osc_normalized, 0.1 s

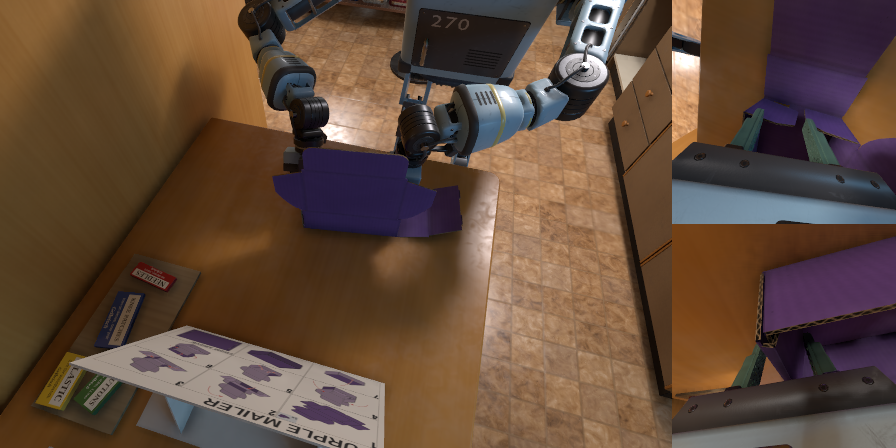R 546 -308 793, 46 7 -88, -14 99 0, 52. L 488 -84 839, -16 -3 -99, 98 12 -16, 55. Base. Camera 1112 -96 1544, -55 -13 -82, -25 97 1

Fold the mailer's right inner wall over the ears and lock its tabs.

[0.000, 0.000, 0.000, 0.000, 0.000, 0.000, 0.06, 0.000, 0.000, 0.000, 0.000, 0.000, 0.000, -0.01, 0.000, 0.000, 0.000]
